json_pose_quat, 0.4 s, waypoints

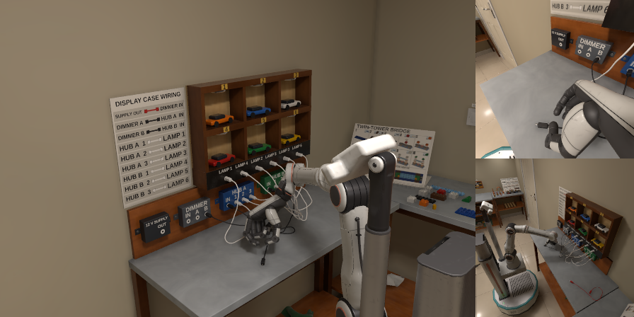R 506 -45 51, -41 36 -84, 86 46 -22, 6, tips 24 47 154, 25 87 156, 9 62 105, -14 57 94, -31 56 84. Base. Camera -479 896 835, 73 -62 -31, -66 -75 -4
{"arm": {"position": [0.506, -0.045, 0.051], "rotation": [0.280, -0.520, -0.806, -0.043], "gripper": 0.006, "thumb": [0.024, 0.047, 0.154], "index": [0.025, 0.087, 0.156], "middle": [0.009, 0.062, 0.105], "ring": [-0.014, 0.057, 0.094], "little": [-0.031, 0.056, 0.084]}, "base": [0.000, 0.000, 0.000]}

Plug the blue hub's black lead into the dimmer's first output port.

{"arm": {"position": [0.512, -0.048, 0.035], "rotation": [0.239, -0.416, -0.871, -0.111], "middle": [0.008, 0.062, 0.105], "ring": [-0.014, 0.056, 0.093]}}
